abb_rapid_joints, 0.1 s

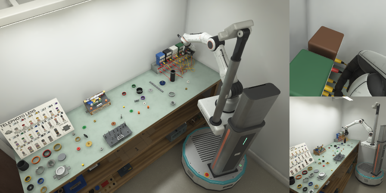R joints -9 41 76 -48 57 91, 815 52 927, 21 25 -94, 32 -93 -18, 0, tips 22 57 155, 27 75 156, 9 62 96, -14 58 85, -30 57 76. Torso joints 514. Base. Camera -786 791 2110, 69 -11 -72, -23 -97 -7
MoveAbsJ [-9.3,41.1,76.0,-48.3,56.9,90.9], vmax, fine, tool0;
g_MoveTo 0.0;
Set_thumb [21.6,57.0,154.7];
Set_index [26.6,75.2,156.3];
Set_middle [9.4,61.7,95.6];
Set_ring [-14.0,57.9,84.7];
Set_little [-30.3,57.4,76.2];
Set_torso [514.5];
Set_base [0.0,0.0,0.0];

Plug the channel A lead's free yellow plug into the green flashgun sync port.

MoveAbsJ [-9.2,40.4,76.9,-48.3,56.6,91.0], vmax, fine, tool0;
Set_thumb [24.6,49.9,154.6];
Set_index [25.3,83.4,156.8];
Set_middle [8.4,61.4,104.8];
Set_ring [-14.1,58.2,87.8];
Set_little [-30.0,56.1,81.3];
Set_base [-0.4,-0.1,0.0];
